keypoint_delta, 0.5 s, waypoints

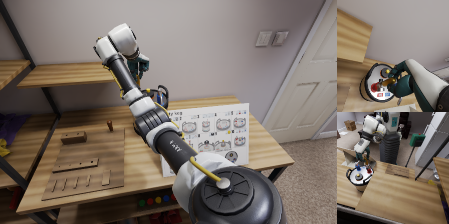R -134 349 675, -1 100 0, 24 0 97, 14, tips 15 32 124, 25 61 126, 6 62 125, -10 41 57, -21 40 52. Base. Head -56 38. Camera 699, 1 63 78, 100 -2 0

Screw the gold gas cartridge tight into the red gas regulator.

R498500501492500520510500477t502510497i498494498m499495498r500501499l500500499 B500500500
